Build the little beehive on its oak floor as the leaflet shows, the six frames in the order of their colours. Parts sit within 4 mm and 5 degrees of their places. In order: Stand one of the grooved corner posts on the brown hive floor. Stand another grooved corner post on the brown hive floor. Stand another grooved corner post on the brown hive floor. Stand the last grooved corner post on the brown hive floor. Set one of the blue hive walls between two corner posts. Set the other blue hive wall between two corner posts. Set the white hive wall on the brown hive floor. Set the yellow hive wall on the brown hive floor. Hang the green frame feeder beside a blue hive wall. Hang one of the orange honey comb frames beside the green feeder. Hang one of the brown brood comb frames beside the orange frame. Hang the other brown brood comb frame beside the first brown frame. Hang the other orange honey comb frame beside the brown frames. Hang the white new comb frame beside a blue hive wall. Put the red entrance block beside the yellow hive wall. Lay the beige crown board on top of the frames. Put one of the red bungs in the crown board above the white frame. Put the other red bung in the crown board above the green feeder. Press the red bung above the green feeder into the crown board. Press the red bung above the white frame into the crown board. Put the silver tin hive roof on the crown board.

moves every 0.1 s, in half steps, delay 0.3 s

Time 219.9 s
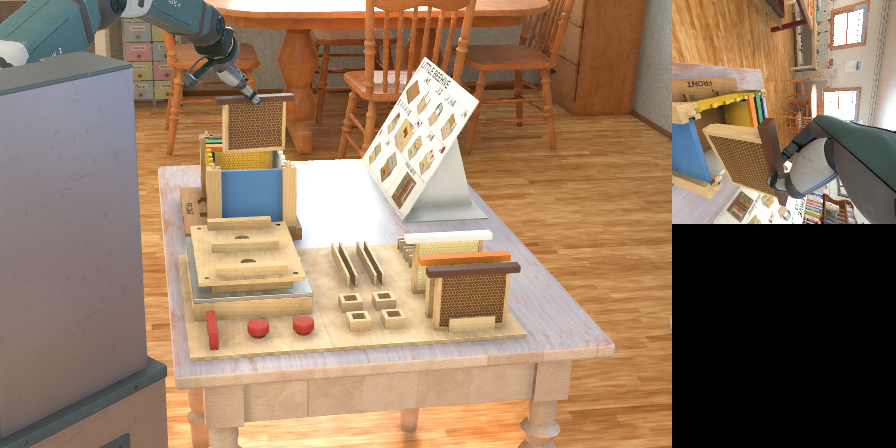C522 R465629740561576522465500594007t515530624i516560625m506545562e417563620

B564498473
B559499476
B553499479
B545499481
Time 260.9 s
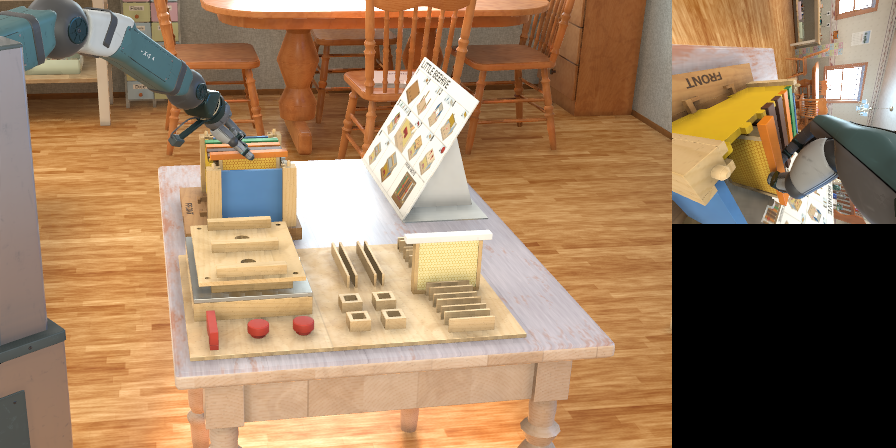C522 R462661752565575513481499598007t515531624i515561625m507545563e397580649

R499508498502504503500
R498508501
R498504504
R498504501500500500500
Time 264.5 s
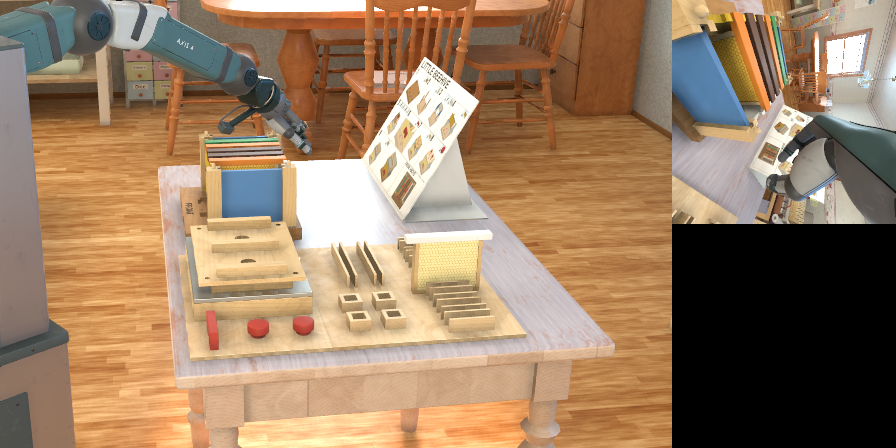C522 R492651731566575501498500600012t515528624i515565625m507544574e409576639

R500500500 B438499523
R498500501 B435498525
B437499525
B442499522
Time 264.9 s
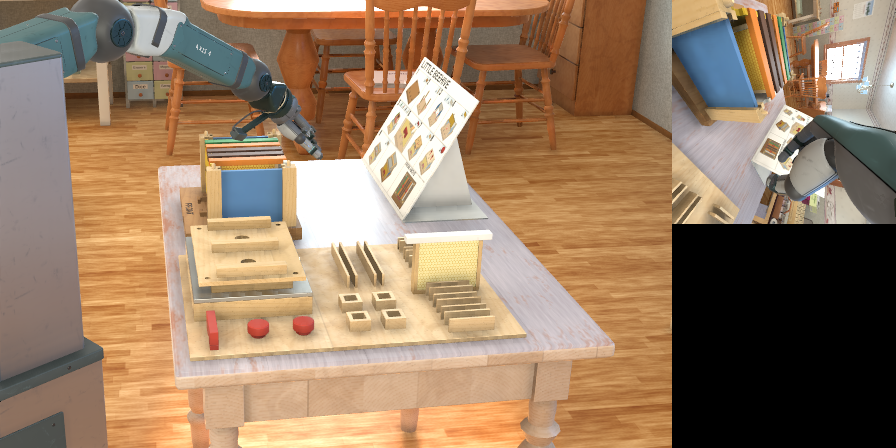C522 R498651723565575505492500600012t515528624i515565625m507544574e419576627

B449499519
B458499517
R502500499 B471499511
R500500500 B484500505
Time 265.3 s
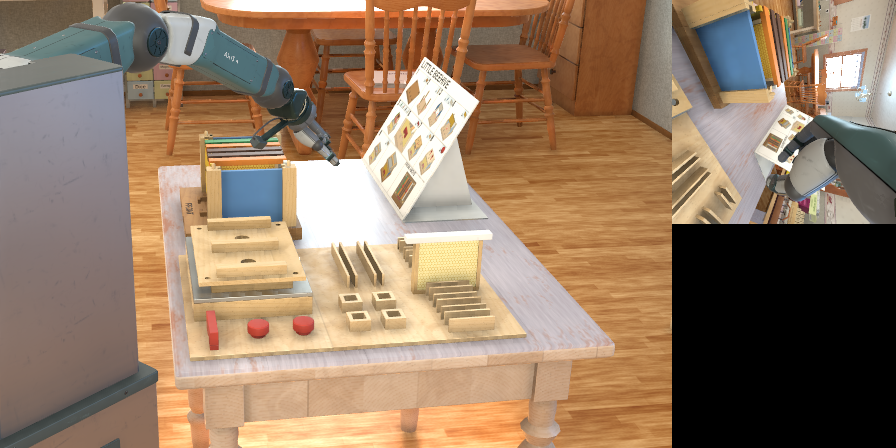C522 R505651713565576510485500599012t515528624i515565625m507544574e433576612

B492500501
B488500500
B476500501
B462500501
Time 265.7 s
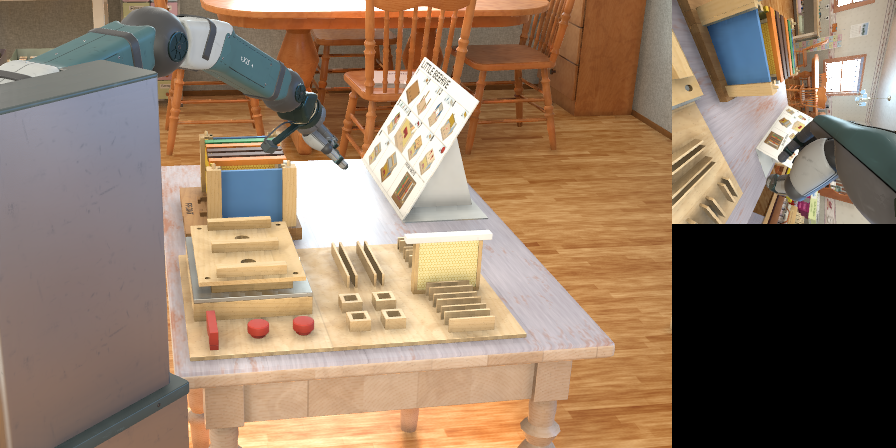C522 R509651710564575512482500598012t515528624i515565625m507544574e441576605

B451500501
B442500501
B438500502
B436500502
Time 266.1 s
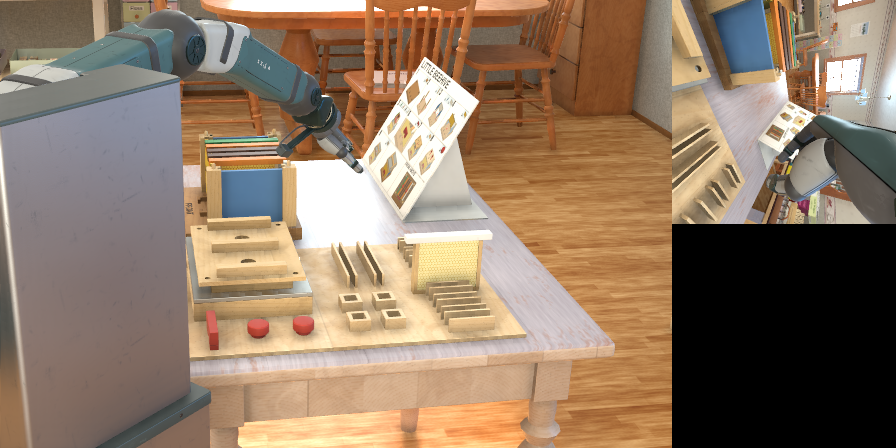C522 R518651703565575512482500598012t515528624i515565625m507544574e448576600

B437500502
B441500502
B448500502
B459500501
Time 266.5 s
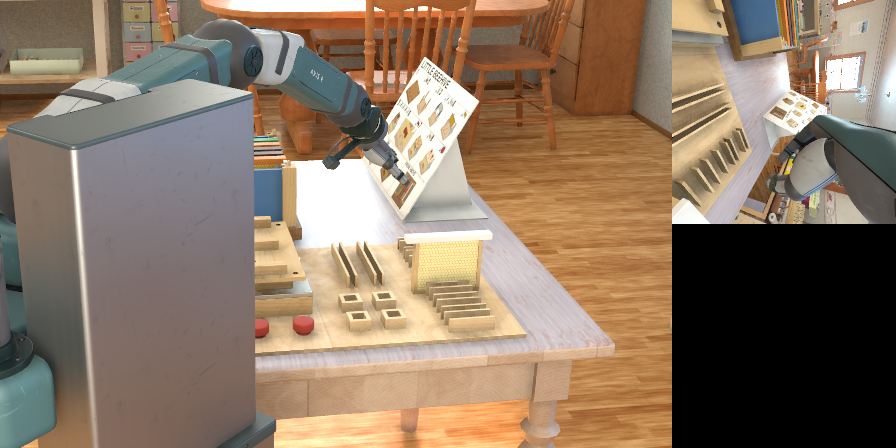C522 R538651688564575512481500598012t515528624i515565625m507544574e468576585

B471500501
B484500501
hold
hold
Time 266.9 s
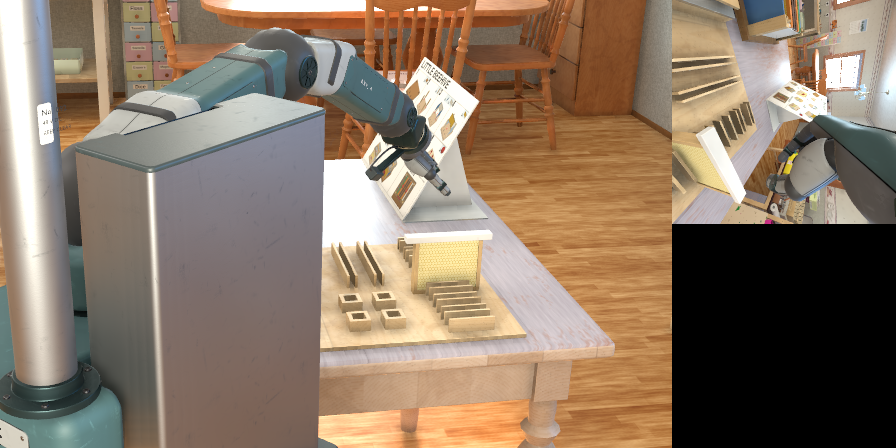C522 R554651676564576513481500598012t515528624i515565625m507544574e486576572

hold
hold
hold
hold
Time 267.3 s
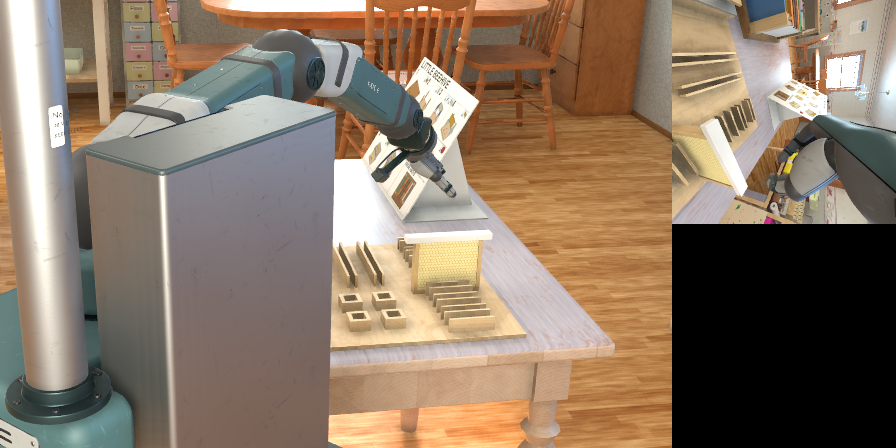C522 R555651675564575513481500598012t515528624i515565625m507544574e489576569

hold
R502538496t500496500i500504500
R506576494500502500500
R507588496
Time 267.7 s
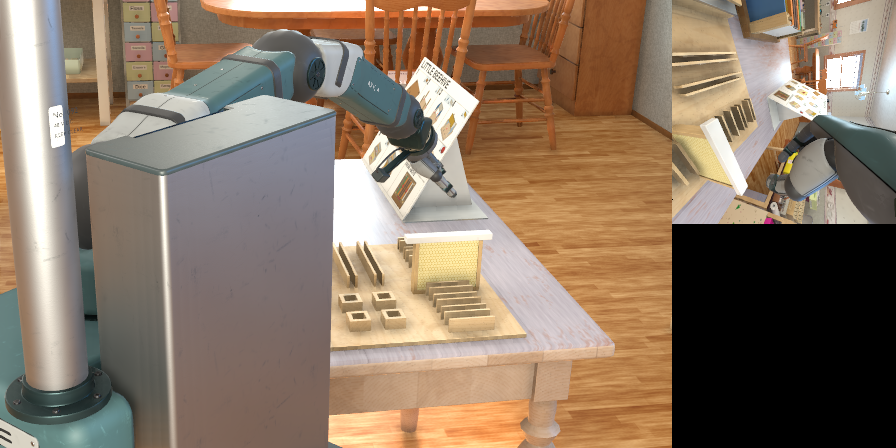C522 R555651675564575513481500598012t515528624i515565625m507544574e489576569

R505574497
R501558497
R499544498
R500524500
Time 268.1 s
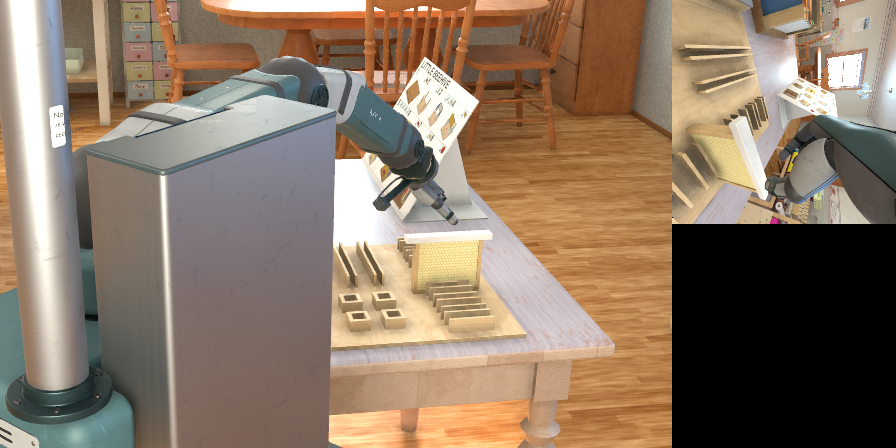C522 R556665674564576512482500598017t515524624i515569625m507544574e490584570

R500508500
hold
hold
hold
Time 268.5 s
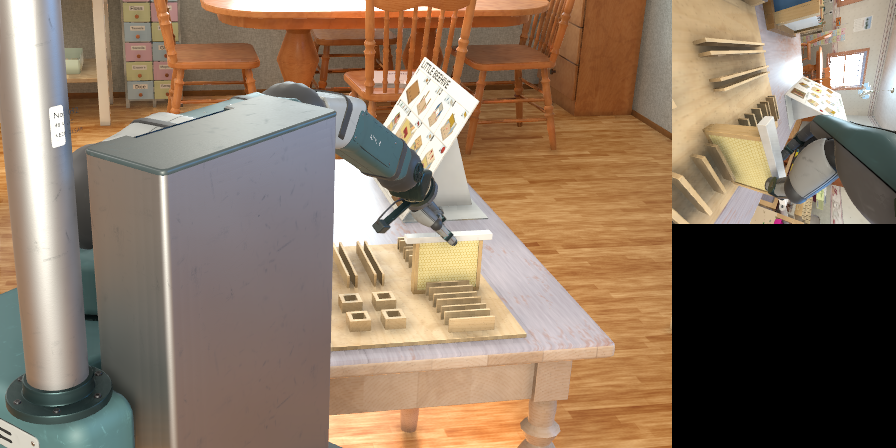C522 R557673674564575512482500598017t515524624i515569625m507544574e491593571

hold
Rt500504500i500497500
hold
Ri500496500
Rt500503500i500496500
Rt500503500
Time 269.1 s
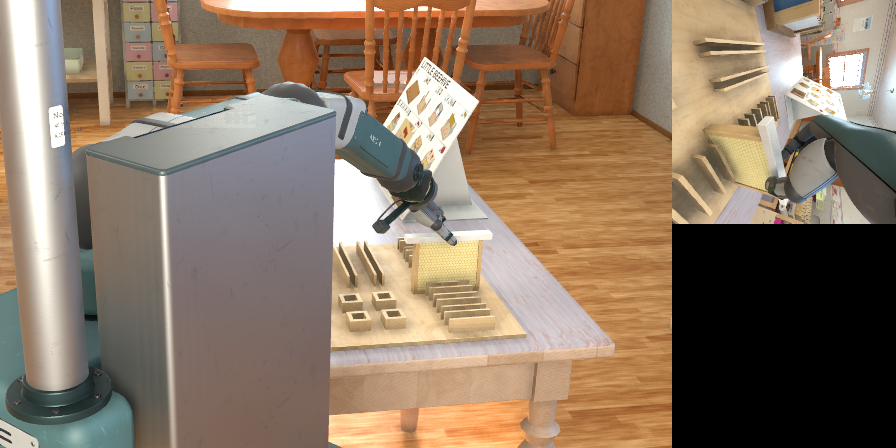C522 R556673674564575512482500598015t515526624i515568625m507544574e491593571

Ri500496500
Rt500503500i500496500
Rt500503500
hold
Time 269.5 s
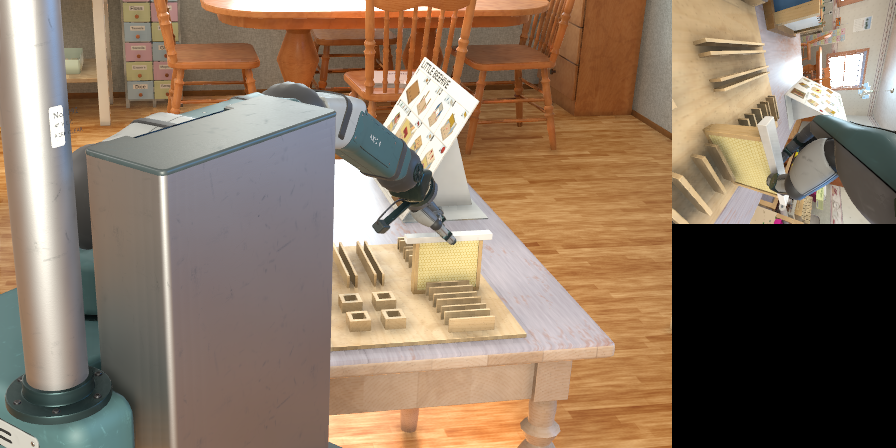C522 R556673674564575512482500598009t515530624i515564625m507544574e491593571

Rt501507498i501494498m500500497
Rt501511497i502490497
Rt501510497m500500497
Rt501511497i502489497m500500497
Rm500500497
R500488500m500500497
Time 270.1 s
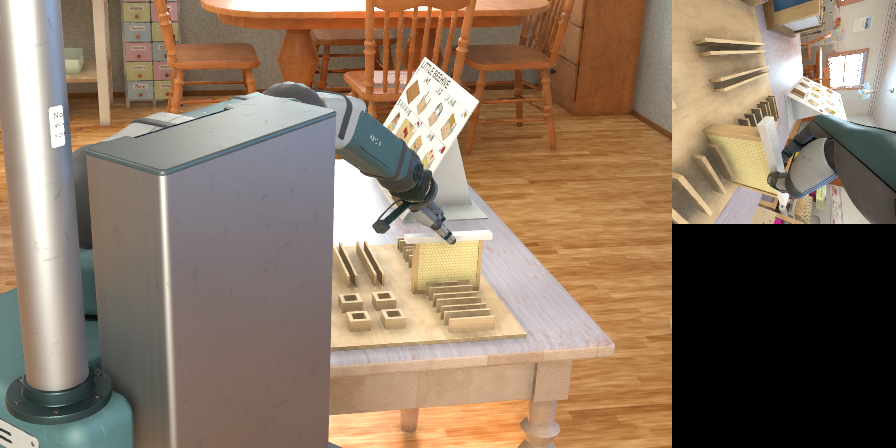C522 R556673674564575512482500598006t515532624i516562625m507544572e491593571

R500468500m500500497
R500444500
R499428498m500500497
R500414500
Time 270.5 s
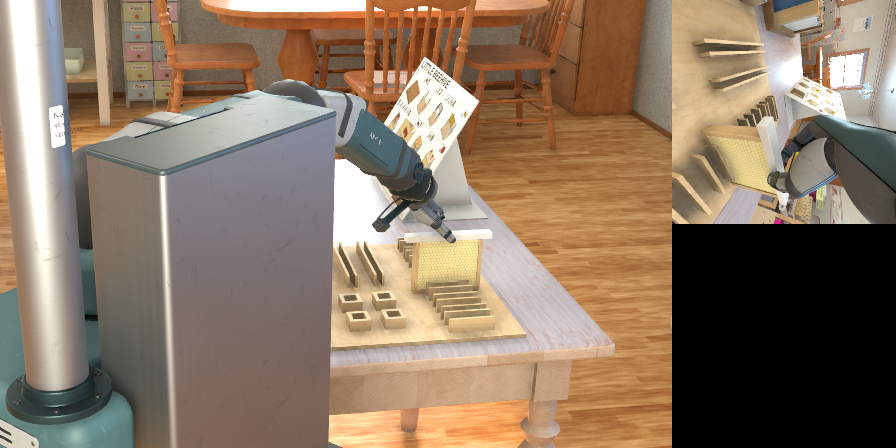C522 R556671674564576512482500598006t515532624i516562625m507544568e491592571

R500402500m500500497
R500396500
R500394500
R497402499
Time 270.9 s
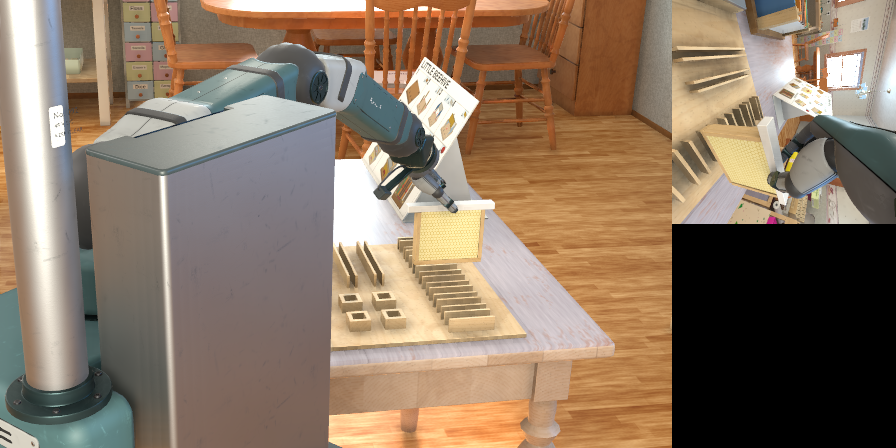C522 R556655674565575512481500598006t515531624i516562625m507544565e490580570

R493416497
R493442497t502511497m500501499
R497470499500500500500
hold
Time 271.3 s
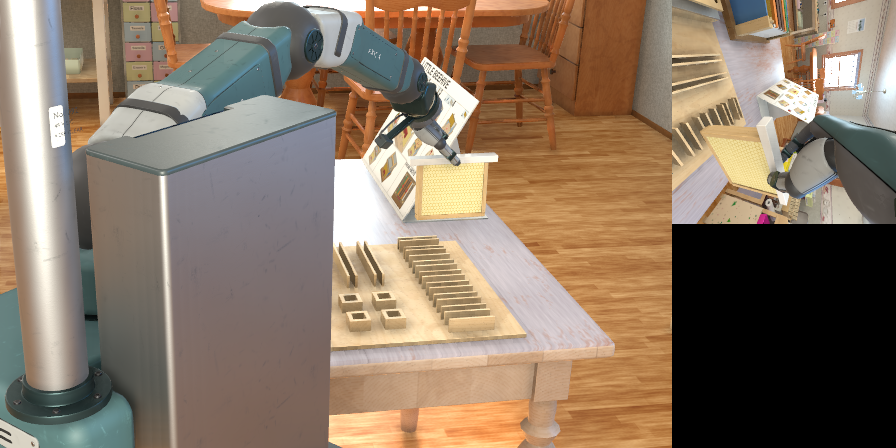C522 R556634674564575513481500598006t515532624i516562625m507544563e488566567

hold
hold
hold
hold
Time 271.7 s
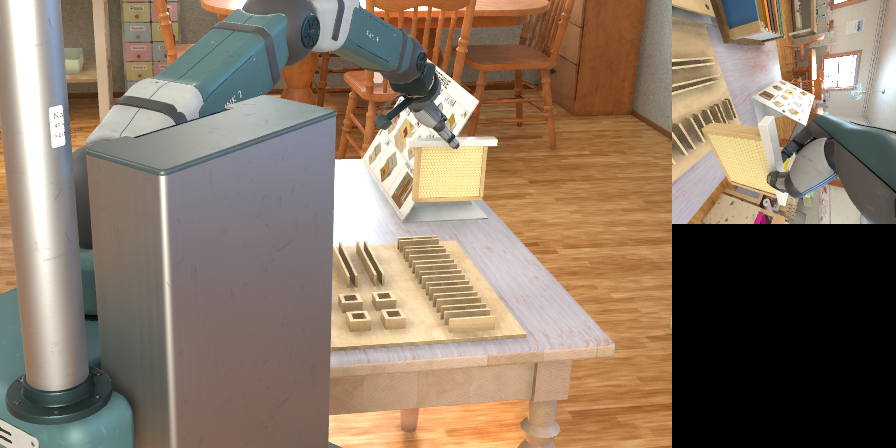C522 R555629673564576513481500598007t516531624i516562625m507545563e487562566

B505500500
B513500500
B522500500
B531500499
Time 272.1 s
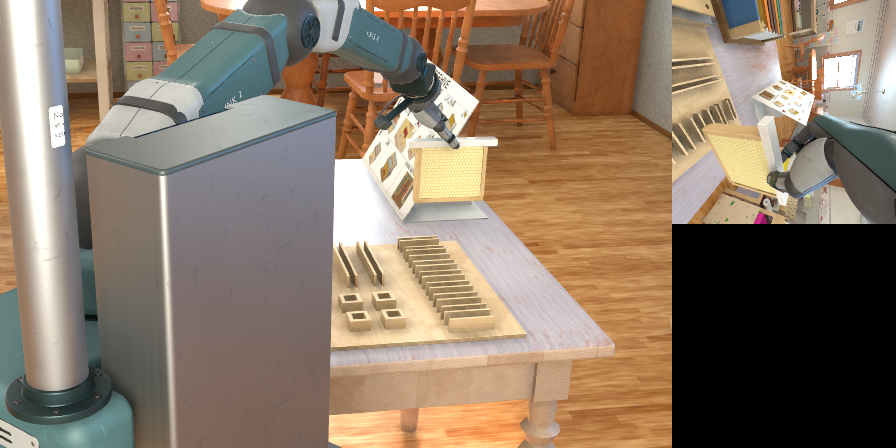C522 R555629673564576513481500598007t516531624i516562625m507545563e487562566

B540500499
B547500499
B554500499
B560500499
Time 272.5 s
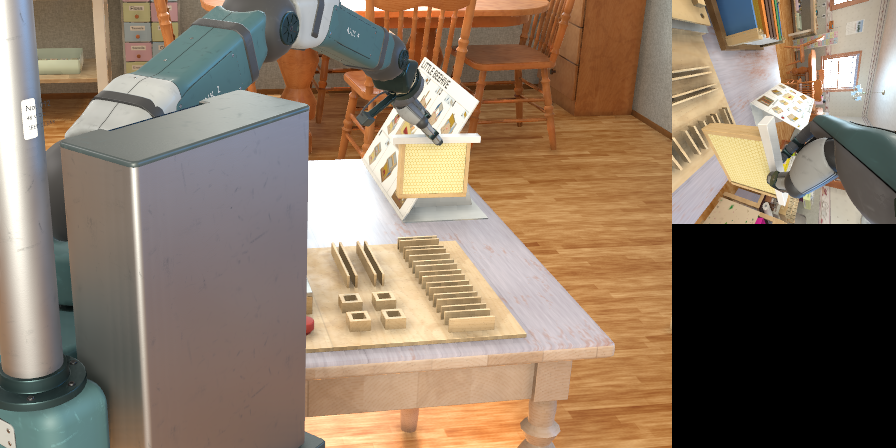C522 R547629679564576513481500598007t516531624i516561625m507545563e480562571

B564500499
B567500498
B570500498
B571500498
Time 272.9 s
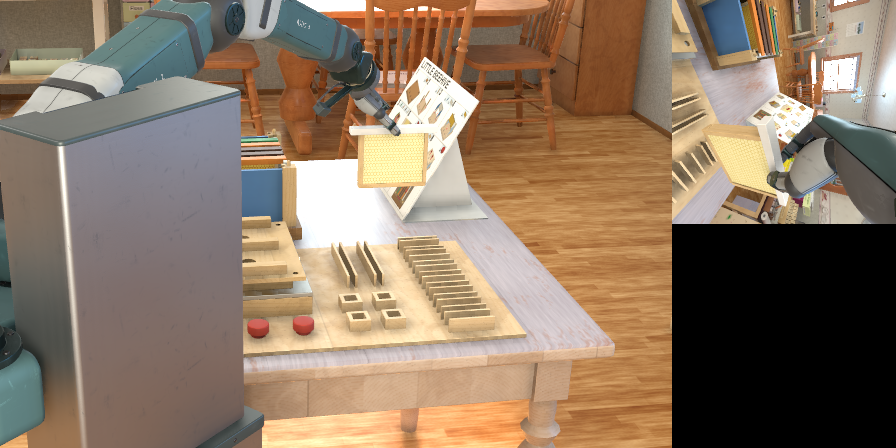C522 R528629693564576512482500598007t516531624i516562625m507545563e463562584

B572500499
B570500499
B567500499
B563500499
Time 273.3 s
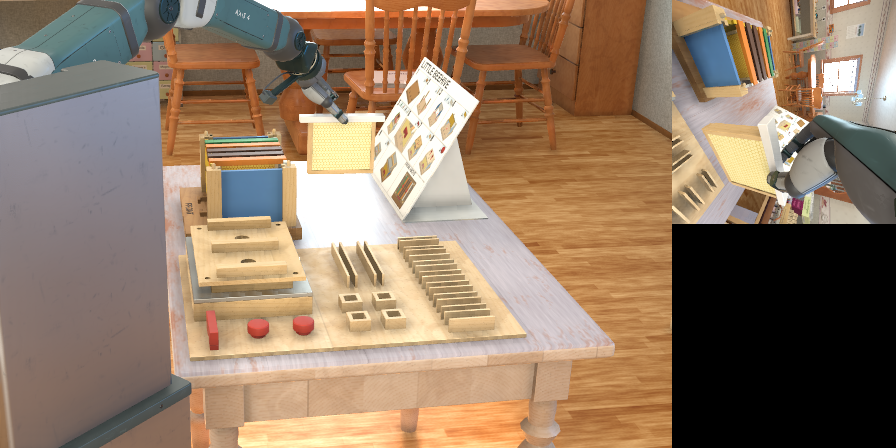C522 R505629710564576512482500598007t516531624i516562625m507545563e439562601

B558500499
B552500499
B545500499
B538500499
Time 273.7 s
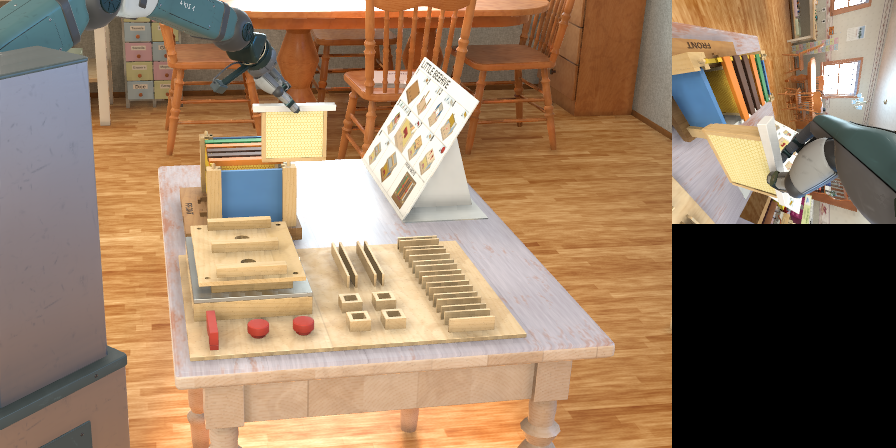C522 R483629727564576512482500598007t516531624i516562625m507545563e417562618

B529500499
B520500499
B511500500
hold
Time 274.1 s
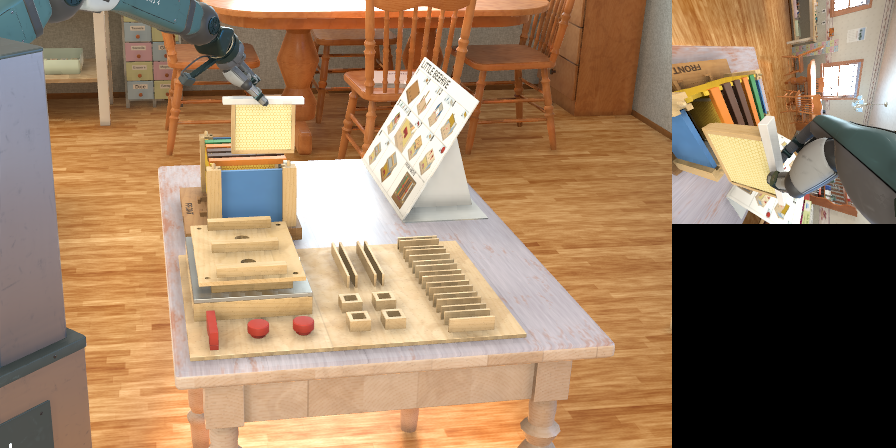C522 R469629738565575512483500598007t516531624i516562625m507545563e401562630

hold
hold
R493506507503500501500
R484514515
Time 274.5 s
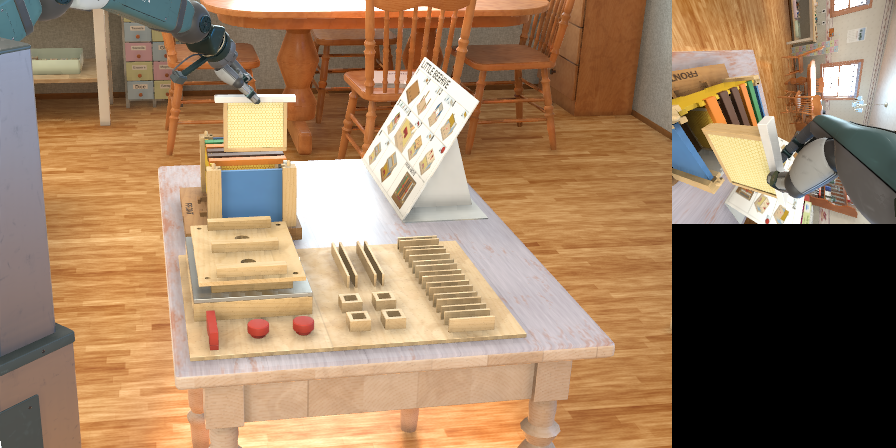C522 R466629740565576512483500598007t516531624i516562625m507545563e396562633

R484516515504498500500
R489512512
R492518505503500501500
R495526503
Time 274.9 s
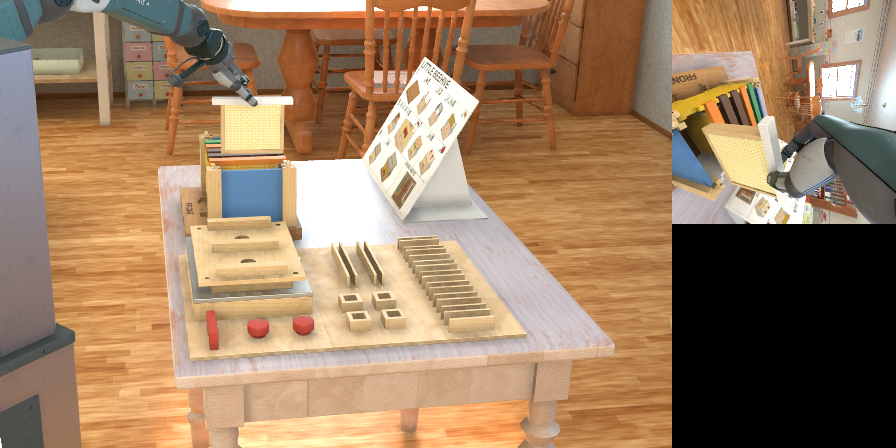C522 R464631742564576513482498598007t516531624i516562625m507545563e396563634

R498530501
R500530500
R499530498
R500528500
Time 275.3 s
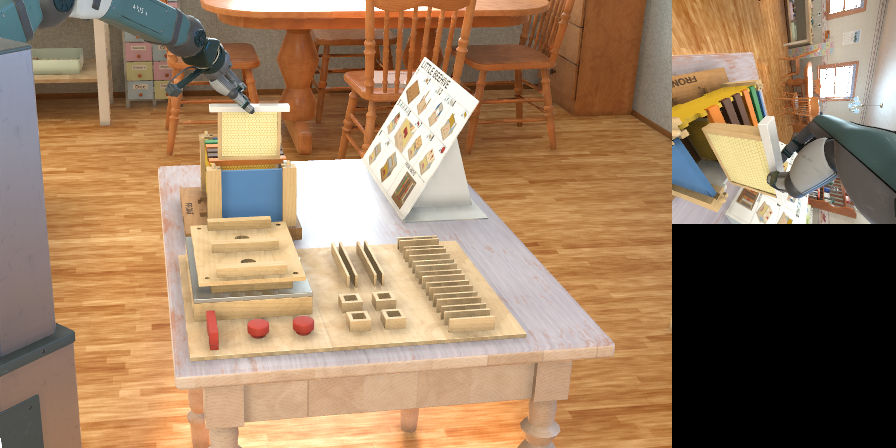C522 R463635743564575514482497598007t516531624i516562625m507545563e396565635

R502516499
hold
R499500498
hold
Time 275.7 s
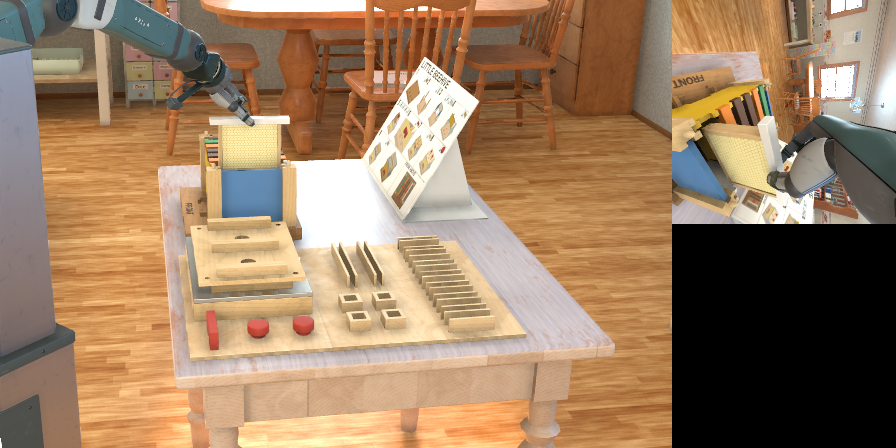C522 R463641743564575514482497598007t516531624i516562625m507545563e396569636

hold
hold
R501528502
R501558502499498498500
R499574503
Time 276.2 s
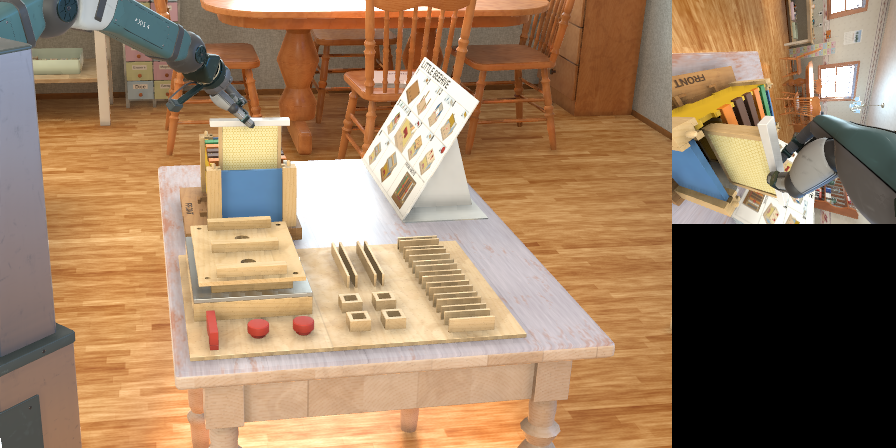C522 R463642743564575514482497598007t516531624i516562625m507545563e396569636

R499570503499498498500
R497558502
R496546500
R497526499
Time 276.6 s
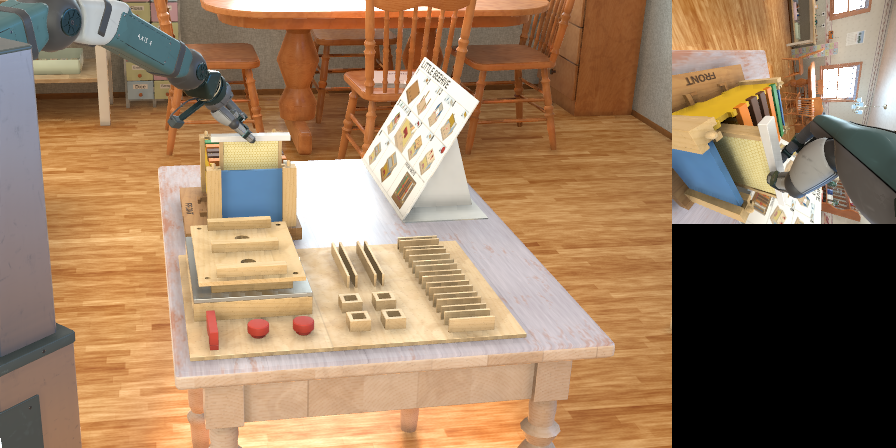C522 R463651743565575514481497598007t516531624i516562625m507545563e397576637

hold
hold
R500502500
R502508499
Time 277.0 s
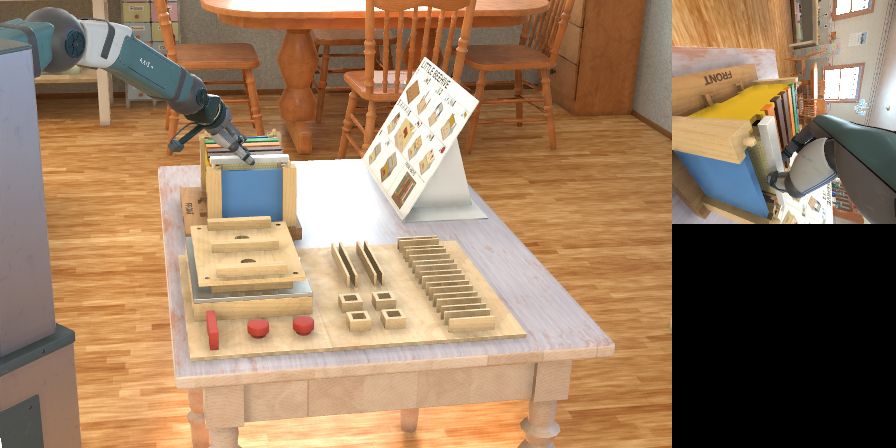C522 R463661744565575514481498598007t516531624i516562625m507545563e398583639

R500510500
R499506503
R498506501
R499506498
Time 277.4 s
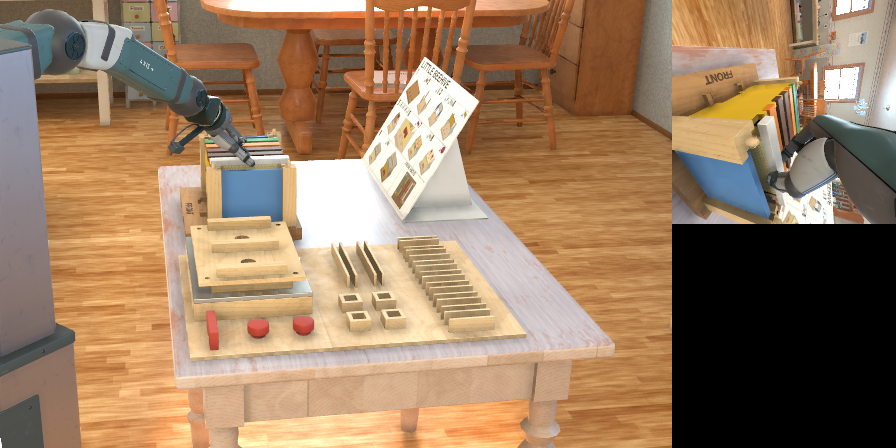C522 R463662743565575514481498598007t516531624i516562625m507545563e398584639

hold
hold
R502502499t500505499i500494499
Rt500499500i501500500
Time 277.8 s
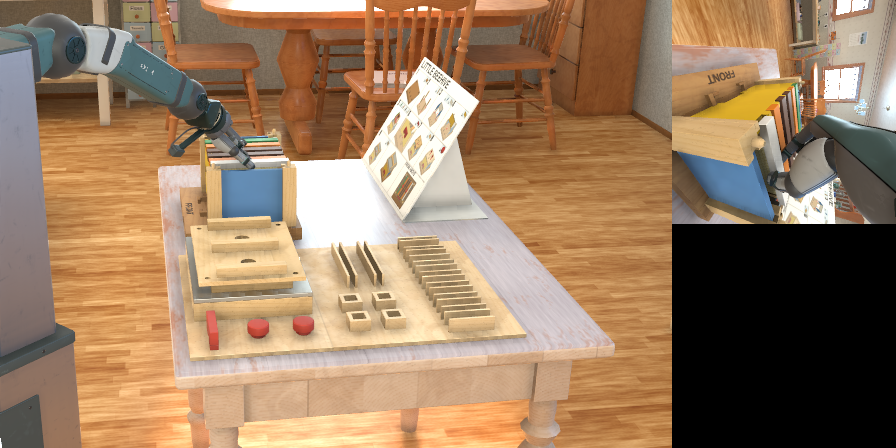C522 R463664744565575515481498598007t516532624i516561625m507545563e398585639

Rt500498500i500502500
Rt500498500i500502500
Ri500502500
hold
R500496500
